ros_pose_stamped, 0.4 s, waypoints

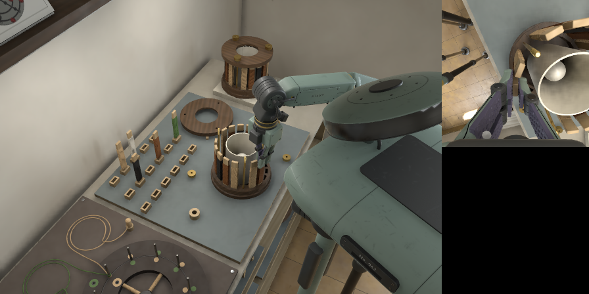R 436 19 1026, 0 0 -100, 100 9 0, 7. Base. Camera -141 603 1916, 56 -42 -72, -60 -80 0
pose: {position: {x: 0.4358, y: 0.0190, z: 1.0258}, orientation: {x: 0.673, y: 0.740, z: 0.001, w: 0.002}}
gripper: {position: 0.0068}
base: {forward: 0.0000, left: 0.0000, turn_left: 0.000}

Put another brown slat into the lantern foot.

pose: {position: {x: 0.4359, y: 0.0191, z: 1.0250}, orientation: {x: 0.673, y: 0.740, z: 0.001, w: 0.001}}
gripper: {position: 0.0234}
base: {forward: -0.0001, left: -0.0002, turn_left: 0.000}
